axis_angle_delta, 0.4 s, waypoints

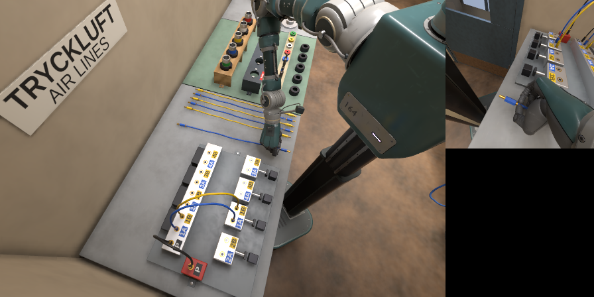R 79 -162 30, -34 21 -92, 71 70 -10, 0, tips 18 37 107, 19 54 107, 7 44 66, -9 41 58, -21 40 53. Base. Camera 476 132 821, -20 -43 -88, -92 40 2

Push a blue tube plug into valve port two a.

position: -0.1 0.1 0.2; rotation: 0.60 0.75 -0.28 0.1; thumb: 0.0 0.5 -0.3; index: 0.0 -0.4 -0.2; middle: 0.0 0.1 -0.2; ring: 0.0 0.2 -0.1; little: 0.0 0.1 -0.1
base: 0.0 0.0 0.0
